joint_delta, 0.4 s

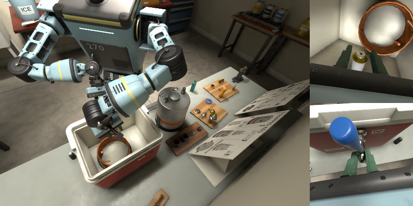R joints 88 11 -98 123 21 -87 63, 388 78 916, 61 34 -71, 67 -70 25, 20. L joints 120 27 -117 84 110 -82 -82, 497 184 925, -25 9 -96, 70 -68 -24, 45. Torso joints 457. Base. Camera 807 392 1542, -64 -8 -76, -19 98 6

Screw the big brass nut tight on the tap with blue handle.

R519426436470444383479480 L469396480351545360470500 T501 B500500500
